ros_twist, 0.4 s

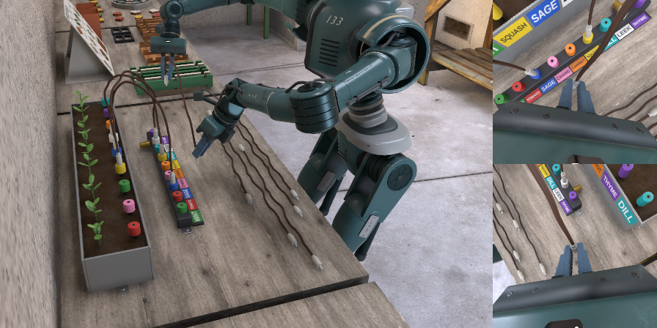R 484 -362 157, 22 43 -88, 94 -32 7, 11. L 477 42 89, 47 -26 -84, -71 -68 -19, 11. Base. Camera 729 1196 744, -27 -82 -51, -95 31 0

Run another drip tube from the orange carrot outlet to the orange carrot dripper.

right_twist: {linear: {x: 0.146, y: 0.172, z: 0.076}, angular: {x: 0.44, y: -0.06, z: -0.12}}
right_gripper: {position: 0.000}
left_twist: {linear: {x: 0.070, y: -0.036, z: 0.030}, angular: {x: -0.42, y: -0.15, z: 0.45}}
left_gripper: {position: 0.000}
cmd_vel: {linear: {x: 0.000, y: 0.000}, angular: {z: 0.000}}
